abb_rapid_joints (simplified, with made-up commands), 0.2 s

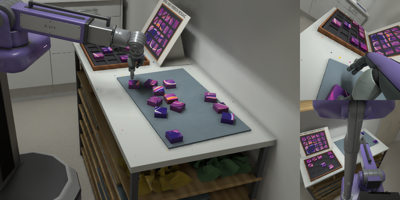R joints -4 83 80 37 -91 -103, 564 141 69, 0 1 -100, -25 97 1, 60, tips 15 10 122, 24 84 123, 6 85 123, -8 31 78, -18 32 70. Torso joints 695. Base. Camera 916 -1380 827, -15 85 -50, 98 20 5
MoveAbsJ [-3.6,83.3,80.3,36.6,-91.1,-102.6], v10, fine, tool0;
g_MoveTo 60.3;
Set_thumb [15.3,9.5,122.2];
Set_index [24.1,84.4,123.0];
Set_middle [6.5,85.3,123.2];
Set_ring [-8.5,31.1,77.8];
Set_little [-18.3,32.0,69.9];
Set_torso [694.9];
Set_base [0.0,0.0,0.0];

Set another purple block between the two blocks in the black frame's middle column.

MoveAbsJ [-1.5,82.4,91.4,36.3,-90.6,-104.1], v300, fine, tool0;
g_MoveTo 60.4;
Set_thumb [15.4,9.3,122.2];
Set_index [24.1,84.5,123.0];
Set_middle [6.4,85.5,123.2];
Set_ring [-8.4,30.8,76.8];
Set_little [-18.1,32.1,69.8];
Set_base [0.0,0.2,0.0];
